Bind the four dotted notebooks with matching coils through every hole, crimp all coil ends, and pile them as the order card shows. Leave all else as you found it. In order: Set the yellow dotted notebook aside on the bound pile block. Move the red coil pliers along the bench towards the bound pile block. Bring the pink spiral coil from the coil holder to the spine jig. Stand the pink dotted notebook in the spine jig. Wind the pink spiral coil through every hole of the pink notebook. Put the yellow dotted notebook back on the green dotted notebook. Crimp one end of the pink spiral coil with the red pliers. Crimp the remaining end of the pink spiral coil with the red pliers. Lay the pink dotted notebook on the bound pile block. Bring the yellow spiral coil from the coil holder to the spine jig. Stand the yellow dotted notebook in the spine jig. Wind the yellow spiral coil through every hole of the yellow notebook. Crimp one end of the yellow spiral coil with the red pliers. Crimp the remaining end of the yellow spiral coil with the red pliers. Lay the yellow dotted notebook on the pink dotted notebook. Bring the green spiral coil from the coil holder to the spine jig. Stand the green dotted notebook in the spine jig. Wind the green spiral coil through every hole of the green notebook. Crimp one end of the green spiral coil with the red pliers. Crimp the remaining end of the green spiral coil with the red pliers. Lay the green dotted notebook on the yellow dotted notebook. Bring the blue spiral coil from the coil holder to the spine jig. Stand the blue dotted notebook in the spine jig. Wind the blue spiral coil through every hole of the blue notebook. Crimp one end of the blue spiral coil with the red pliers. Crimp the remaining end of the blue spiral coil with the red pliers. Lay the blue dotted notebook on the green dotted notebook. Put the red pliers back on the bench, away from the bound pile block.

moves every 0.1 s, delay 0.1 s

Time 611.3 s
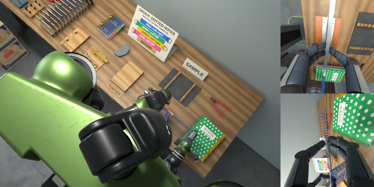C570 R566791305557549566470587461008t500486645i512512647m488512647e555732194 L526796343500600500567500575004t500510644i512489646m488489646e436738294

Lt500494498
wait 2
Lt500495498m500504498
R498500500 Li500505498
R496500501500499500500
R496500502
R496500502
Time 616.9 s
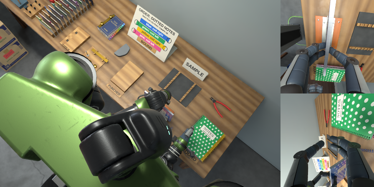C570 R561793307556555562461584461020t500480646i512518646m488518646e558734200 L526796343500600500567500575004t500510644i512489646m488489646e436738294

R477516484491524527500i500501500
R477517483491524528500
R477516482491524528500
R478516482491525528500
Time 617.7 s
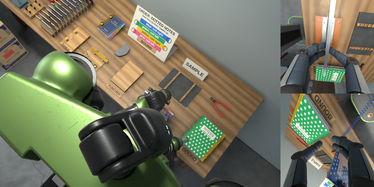C570 R546805295531593522407534489024t500479645i512520647m488520646e553737209 L526796343500600500567500575004t500510644i512489646m488489646e436738294

R480517482491525528500
R480517483492524528500
R482515485493521524500
R485512487494517520500
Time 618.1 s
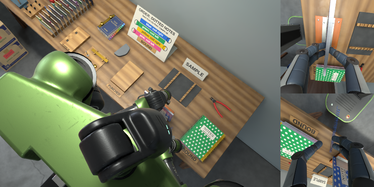C570 R539811289504600507401503515024t500479645i512520647m488520646e549737208 L526796343500600500567500575004t500510644i512489646m488489646e436738294

R491507492496511512500
R495503496
hold
hold
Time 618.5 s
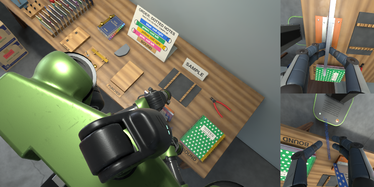C570 R535813286490599503404490527024t500479645i512520647m488520646e547738208 L526796343500600500567500575004t500510644i512489646m488489646e436738294

hold
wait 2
R500510500t500502500i500498500m500499500
R500520501501499500500t500506498i500496499m500496499
R500530502t500502500i500499500m500499500
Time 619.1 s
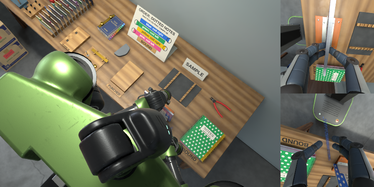C570 R535816286490600503404490527021t500480645i512519646m488519646e547738209 L526796343500600500567500575004t500510644i512489646m488489646e436738294

R499532502501499501500t500499500
R499528502
R499521501500499500500
R499516501
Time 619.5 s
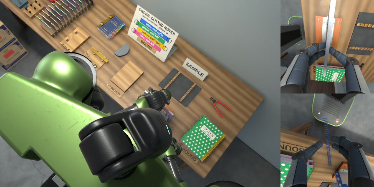C570 R535825287490599503404489526021t500480645i512518646m488519646e546738212 L526796343500600500567500575004t500510644i512489646m488489646e436738294

R499513500
R498512500
R498511499
hold
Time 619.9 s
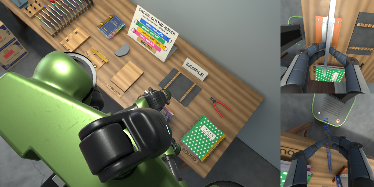C570 R535830287490599503404490525022t500480645i512518646m488519646e546739214 L526796343500600500567500575004t500510644i512489646m488489646e436738294

R499504500
hold
R500500500t500504500i500496500m500496500 Li500506498
hold
